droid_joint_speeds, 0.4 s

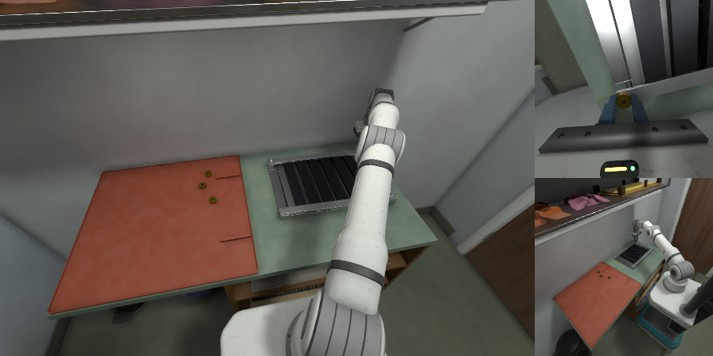R joints 33 71 34 0 75 -21, 697 -411 873, 0 0 -100, 21 98 0, 25. Torso joints 488. Base. Camera 2 135 1519, 67 -13 -73, -19 -98 0

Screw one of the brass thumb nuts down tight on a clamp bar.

[0.00, -0.01, 0.01, 0.01, -0.01, 2.06, 1.00, 0.000, 0.000, 0.000, 0.000]
